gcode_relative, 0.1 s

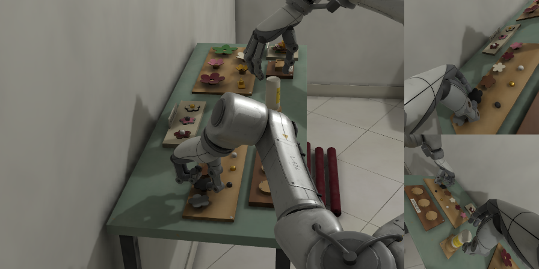R 496 -197 154, 0 0 -100, 92 39 0, 50, tips 13 18 134, 25 84 136, 6 84 135, -11 85 131. L 632 87 24, -5 -10 -99, -90 43 0, 13, tips 16 -30 122, 18 -70 123, 7 -47 76, -11 -44 68. Camera 488 929 645, 14 -85 -51, -99 -13 -5

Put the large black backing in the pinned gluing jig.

T1 G91 G1 X0.0 Y0.0 Z0.0 A0.0 B0.0 C0.0 S50.2
T2 G91 G1 X-7.2 Y-6.6 Z6.3 A0.7 B-0.2 C-2.2 S9.8
T2 M100 (ring) 0.0 -1.0 -0.7
